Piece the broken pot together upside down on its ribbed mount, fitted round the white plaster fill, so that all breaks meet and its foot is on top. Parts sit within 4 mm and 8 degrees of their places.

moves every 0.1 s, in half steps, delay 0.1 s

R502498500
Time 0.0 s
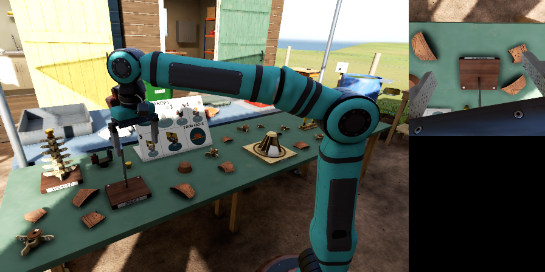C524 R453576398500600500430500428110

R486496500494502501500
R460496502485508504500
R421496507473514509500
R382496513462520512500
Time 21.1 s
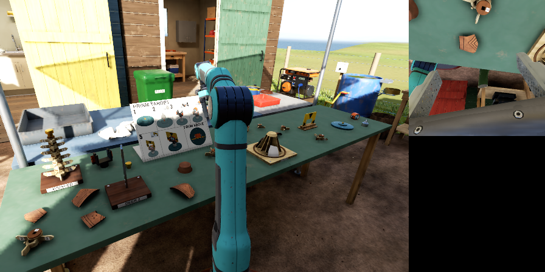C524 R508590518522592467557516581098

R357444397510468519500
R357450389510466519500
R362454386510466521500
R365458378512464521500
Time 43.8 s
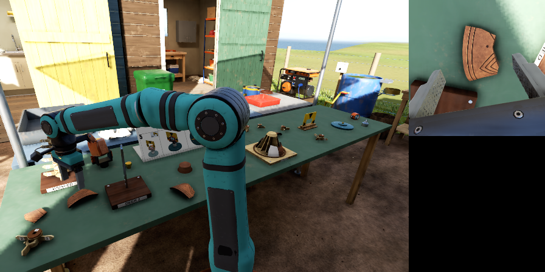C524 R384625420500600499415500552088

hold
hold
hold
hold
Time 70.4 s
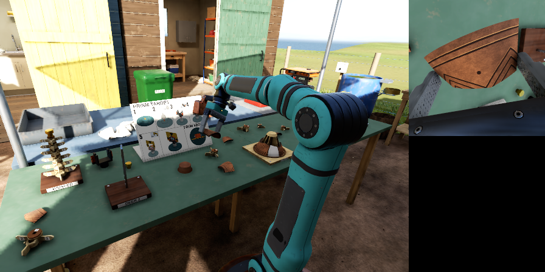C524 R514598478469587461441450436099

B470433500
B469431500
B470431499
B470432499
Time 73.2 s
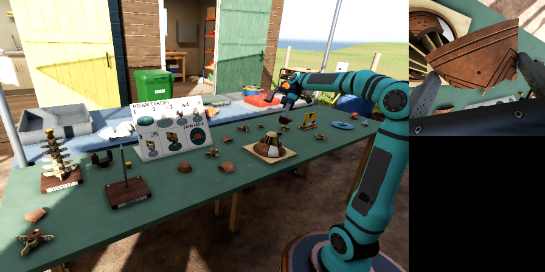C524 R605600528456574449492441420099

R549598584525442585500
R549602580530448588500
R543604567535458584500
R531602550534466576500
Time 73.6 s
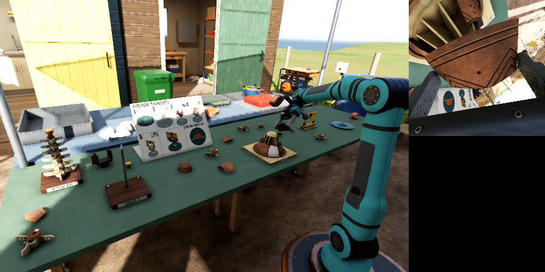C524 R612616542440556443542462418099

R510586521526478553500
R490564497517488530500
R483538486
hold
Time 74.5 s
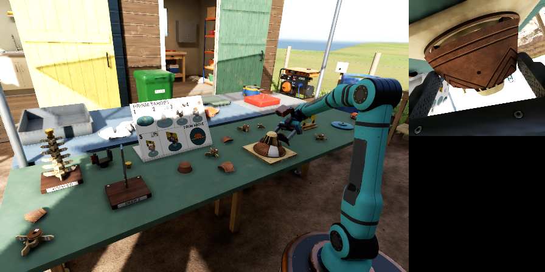C524 R612629543433548443557483419099

R468510478488498519500
R464512478486498521500
R466510476488500517500
R472508481493500511500
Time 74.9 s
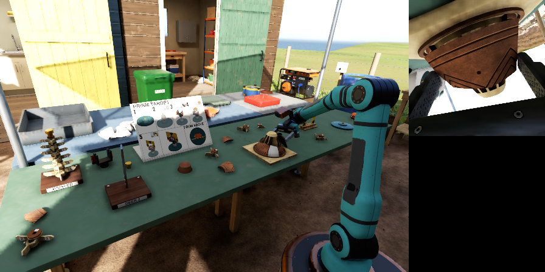C524 R607631541430537439559483421099

R481506486
R491504493
R496504498
R500506498
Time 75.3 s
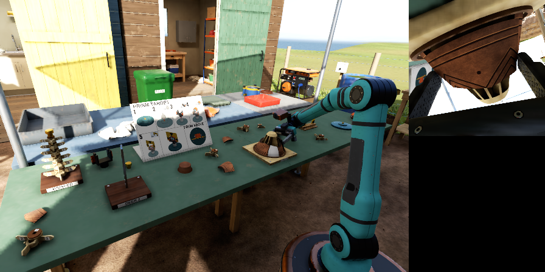C524 R604632539428533439560484421099

hold
R500504498
hold
R500500498500500500510
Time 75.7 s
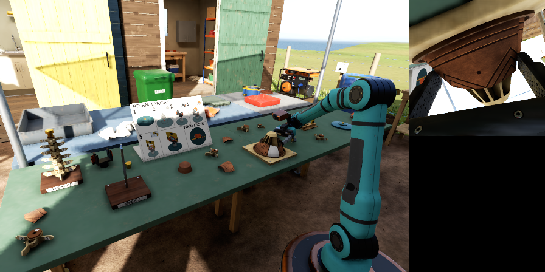C524 R604634539428533439560484421099

hold
hold
hold
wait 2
R515484514500500498500
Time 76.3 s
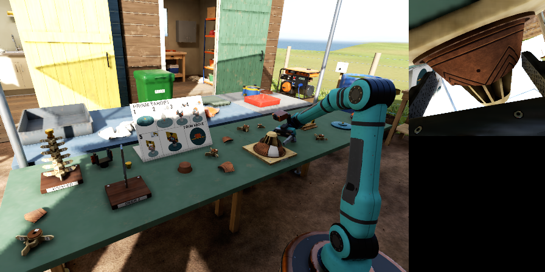C524 R604634539428533439560484421109

R528472535497504492500
R528466570493514469500
R519470597488526444496
R504476611491536422500
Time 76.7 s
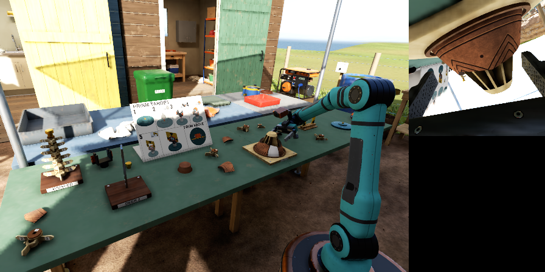C524 R608630548430541442552473419105

R497480614496546411500
R496476610504552406500
R502470605512556407500
R513464600518558407500
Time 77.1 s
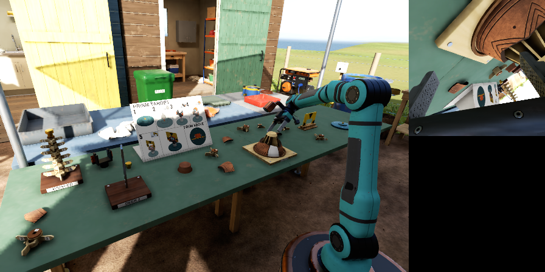C524 R607627566446572458511456411105

R524460595522560410500
R537462587524564412500
R545468580526566414500
R553486566523568420500
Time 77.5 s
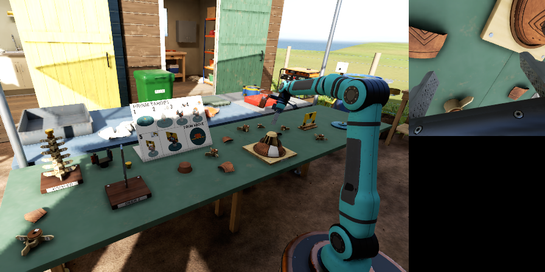C524 R612621581478596480462473412105

R555508552520564428500
R545530531514548447500
R531544513508530467500
R516536502
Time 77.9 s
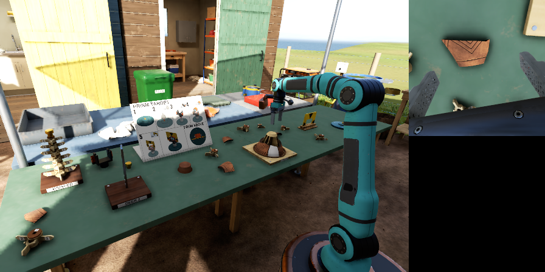C524 R620625588506599491432498427105

hold
hold
hold
hold
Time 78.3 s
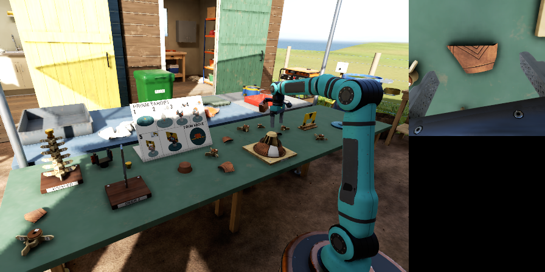C524 R621628588509599491431500428105

R493512505502498502500
R487528513506496503500
R482552518506494505500
R482566520508494505500
R489572513506494505500
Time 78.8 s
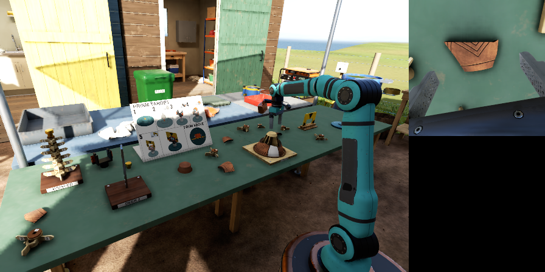C524 R619633590507600494432500427105

R493568505
R498556498
R500542496
R500524498
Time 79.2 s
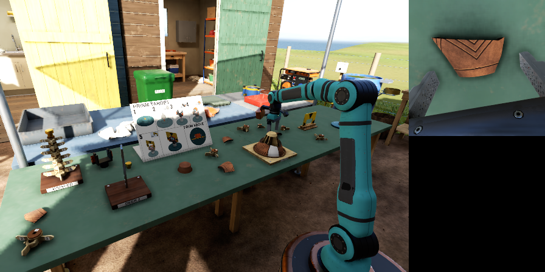C524 R617644592506600496434501425105

hold
hold
R500498498
hold
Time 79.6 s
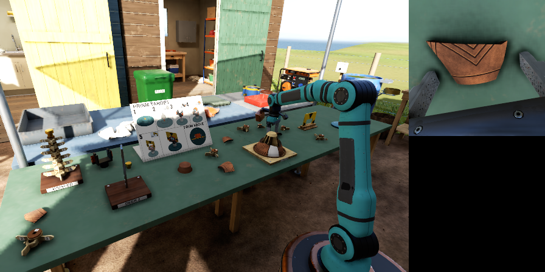C524 R617647592506600496434501425105

hold
R500496498500500500460
R500496498500500500460
R500496498500500500460
R500498498500500500479
hold
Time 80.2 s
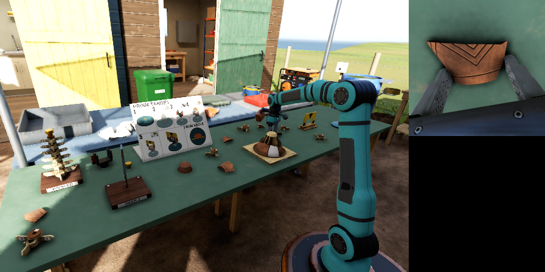C524 R617646592506600496434500425069

hold
R498482496500502500500
R497456492500504500500
R487420474502514498500
R474392447504528496500
R459376415509544495500
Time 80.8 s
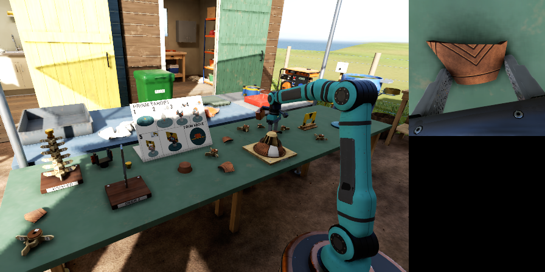C524 R617640590506600496431501428069

R452374388513558493500
R452380368519566492500
R456390356525570491500
R461402349535570490500
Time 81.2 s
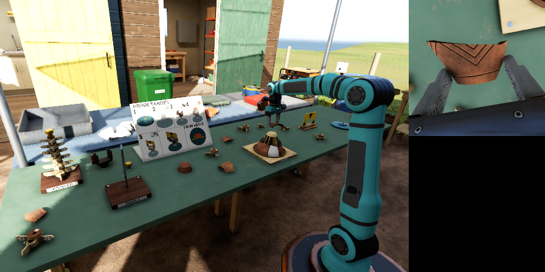C524 R609620573509600501412509454069

R467414343547570491500
R471430342559564493500
R475448346569556498500
R472468354572544502500
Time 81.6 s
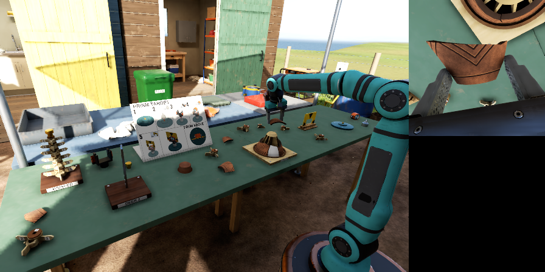C524 R604607548519596523402521494069

R469492366572528508500
R461512377569514510500
R458540391561502511500
R456570405553494512500
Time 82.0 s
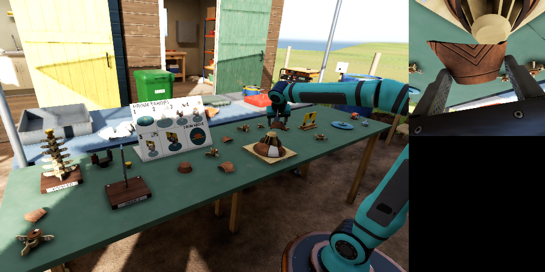C524 R599606527522580556403515517069

R463588432537492510500
R478590461521494506500
R491570487
R498542498502498502500
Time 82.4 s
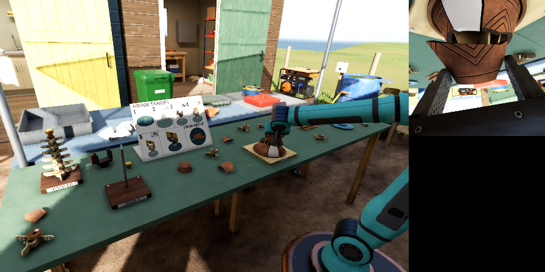C524 R593619516517567572402507516069

R502516500
hold
hold
hold
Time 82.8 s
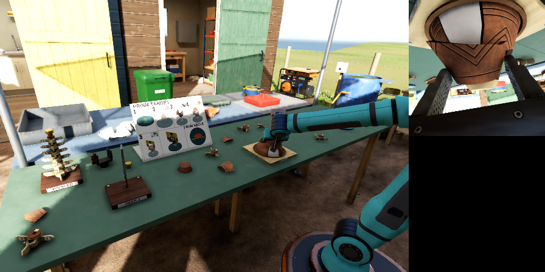C524 R593623516516567572401506515069

hold
R502496504510500499500
R503496508519502496500
R504496515529502495500
R504494519535500494500
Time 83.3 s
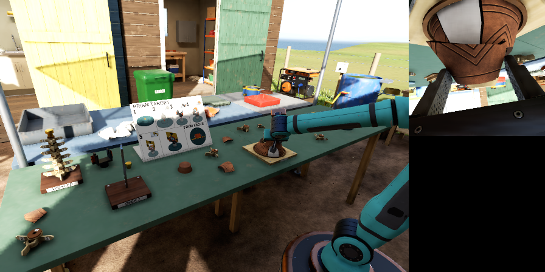C524 R593622517517561577402507516069

R504494521539500492500
R504492523539500492500
R504494523539500492500
R504494523535500494500
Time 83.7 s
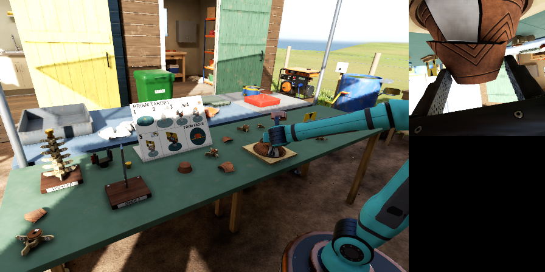C524 R594622521519543588402507518069

R504496521529498495500
R502498518523498496500
R504500515
R503502510508500499500
